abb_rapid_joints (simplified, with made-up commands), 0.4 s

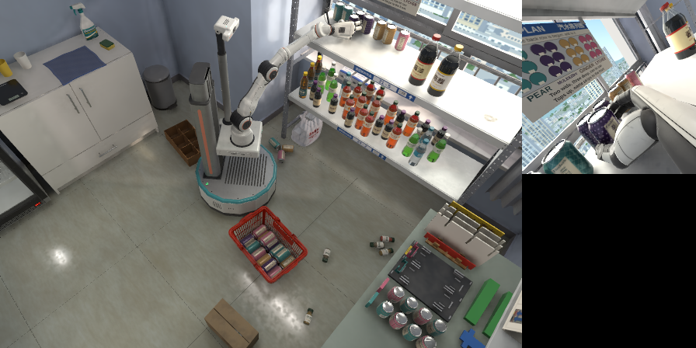R joints -43 31 48 146 -29 -58, 737 591 1152, 43 86 -28, 90 -40 14, 59, tips 21 26 176, 34 108 178, 9 105 178, -14 61 79, -31 59 72. Torso joints 198. Base. Camera 323 -1547 2333, -5 59 -81, 100 9 1
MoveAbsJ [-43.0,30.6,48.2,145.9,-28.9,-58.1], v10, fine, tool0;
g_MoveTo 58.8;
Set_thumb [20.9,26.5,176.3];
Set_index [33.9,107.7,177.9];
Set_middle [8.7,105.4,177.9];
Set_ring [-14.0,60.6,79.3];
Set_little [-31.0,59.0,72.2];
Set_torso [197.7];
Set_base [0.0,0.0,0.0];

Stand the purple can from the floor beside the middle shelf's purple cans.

MoveAbsJ [-43.2,31.4,48.6,143.0,-27.8,-55.4], v30, fine, tool0;
g_MoveTo 44.2;
Set_thumb [26.5,67.8,164.4];
Set_index [31.5,84.7,173.1];
Set_middle [8.0,85.8,172.3];
Set_ring [-14.4,60.3,79.4];
Set_little [-30.4,59.0,72.3];
